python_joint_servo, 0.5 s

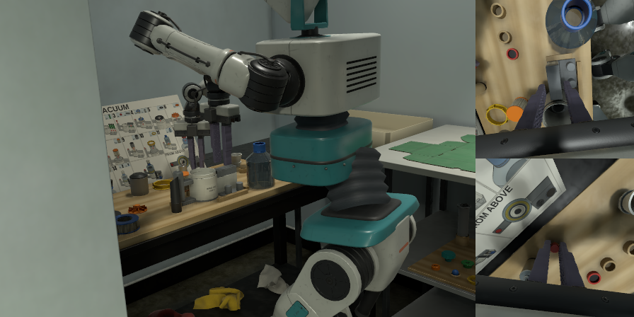R joints 91 15 -108 63 -81 74 -70, 565 -103 39, 0 0 -100, -88 -47 0, 17. L joints 114 9 -115 105 109 -65 -15, 374 -2 119, 1 0 -100, -98 19 -1, 35. Torso joints 294. Base. Camera -576 1147 512, 59 -76 -25, -80 -60 -6
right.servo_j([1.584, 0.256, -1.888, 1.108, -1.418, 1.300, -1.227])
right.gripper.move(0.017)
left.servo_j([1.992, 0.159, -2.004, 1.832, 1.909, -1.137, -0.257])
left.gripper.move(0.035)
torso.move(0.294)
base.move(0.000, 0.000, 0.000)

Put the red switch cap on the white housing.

right.servo_j([1.713, 0.231, -1.821, 1.223, -1.361, 1.417, -1.210])
right.gripper.move(0.000)
left.servo_j([2.131, 0.472, -2.055, 1.996, 1.955, -1.205, -0.147])
